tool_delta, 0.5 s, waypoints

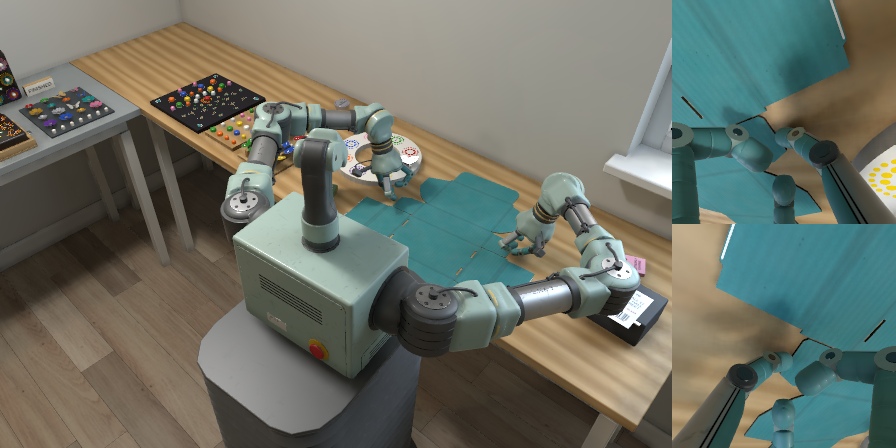R 434 1019 1037, -23 96 18, -75 -29 59, 10, tips 0 1 146, 17 10 108, -17 9 108. L 140 1018 1270, 23 96 -18, -75 29 59, 10, tips 0 -1 147, 16 -10 108, -16 -9 108. Base. Camera 1032, -2 66 75, 100 3 0

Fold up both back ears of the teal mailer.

R500503505500500500501t500497502i500500501m500500500 L500496505500500500501t500503500i500500501m500500500 B500500500
